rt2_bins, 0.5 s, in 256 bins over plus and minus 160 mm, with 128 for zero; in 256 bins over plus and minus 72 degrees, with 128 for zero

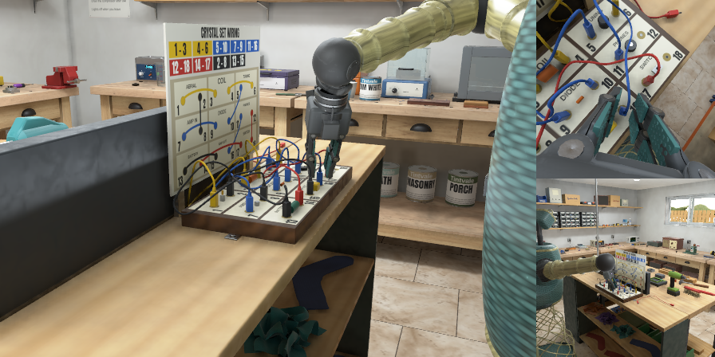R 587 -218 954, 27 -27 -92, -76 -65 -3, 24. Base. Camera 52 684 1219, 57 -77 -27, -80 -60 2

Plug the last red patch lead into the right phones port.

0 112 147 171 136 137 128 200 128 128 128
